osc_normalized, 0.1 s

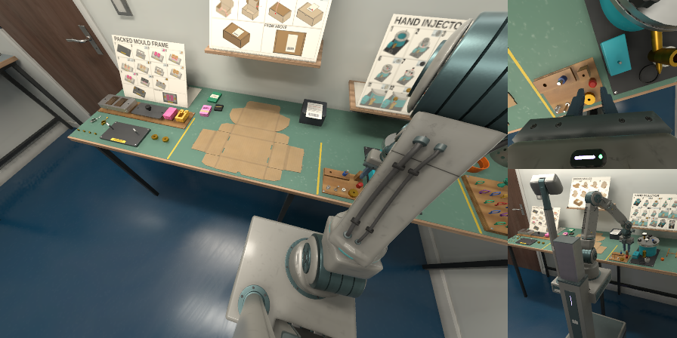R 405 -170 74, 1 0 -100, -26 -97 0, 29. Base. Camera -11 168 635, 51 14 -85, 26 -97 0

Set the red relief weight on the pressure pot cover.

[0.002, -0.002, -0.065, 0.000, 0.000, 0.000, 0.47, 0.000, 0.000, 0.000]
